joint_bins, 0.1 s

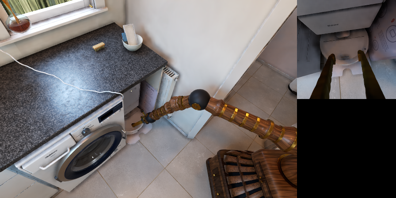R joints 28 86 68 77 -8 -62, 992 -565 175, 34 -33 -88, -70 -71 0, 104. Camera 1001 256 1712, -6 -59 -81, -100 -2 9

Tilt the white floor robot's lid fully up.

128 132 122 144 128 112 123
